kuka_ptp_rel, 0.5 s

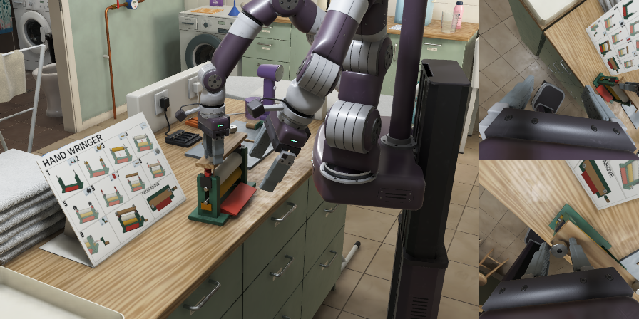R joints -26 34 5 104 -1 37 166, 425 -13 205, 0 -1 -100, 65 -76 1, 40. L joints 70 -19 17 131 35 51 112, 232 369 359, 44 -8 -89, 36 -90 26, 94. Torso joints 852. Base. Camera 80 1403 836, 17 -90 -40, -98 -19 0

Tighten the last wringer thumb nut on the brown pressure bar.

R: PTP_REL {A1 0.28, A2 -0.40, A3 0.54, A4 -0.13, A5 0.64, A6 -0.14, A7 -29.34}
